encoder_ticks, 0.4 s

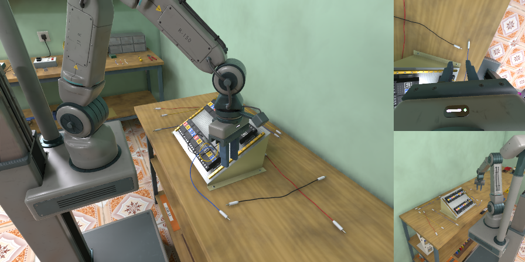R joints 33 15 -7 116 -3 44 30, 400 -288 171, 4 -11 -99, -92 -39 1, 30. Torso joints 484. Base. Camera 124 -675 564, 35 76 -55, 91 -41 1
2420,2217,1973,3367,2017,2544,2390,30,484,0,0,2048

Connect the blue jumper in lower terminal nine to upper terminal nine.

2247,2328,1786,3446,1859,2332,2873,30,484,0,0,2048
